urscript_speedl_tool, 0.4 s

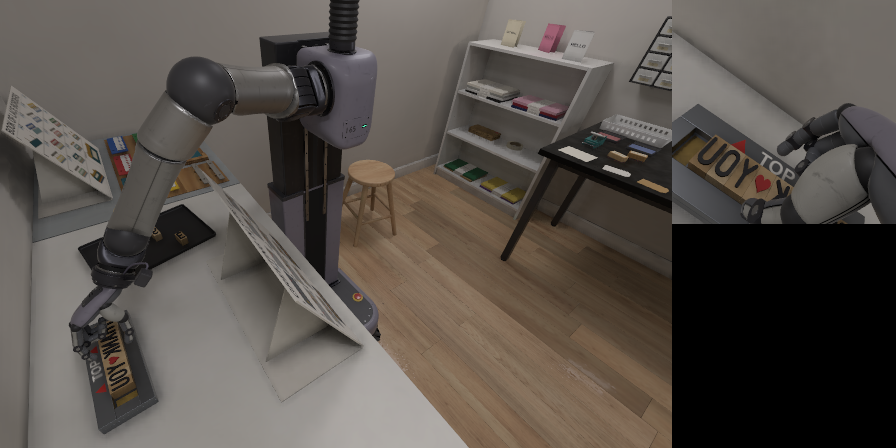R -380 544 302, 23 93 -29, -79 0 -62, 29, tips 13 11 104, 12 68 105, 5 37 62, -8 34 55. Base. Camera 1416, 3 63 78, 100 -4 0

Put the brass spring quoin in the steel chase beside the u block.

speedl(in_tool([-0.201, -0.040, -0.086, 0.01, 0.11, 0.00]), a=5)
rq_move(164)
set_thumb([0.000, 0.000, 0.000])
set_index([0.000, 0.000, 0.000])
set_middle([0.000, 0.000, 0.000])
set_ring([0.000, 0.000, 0.000])
set_base([0.000, 0.000, 0.000])
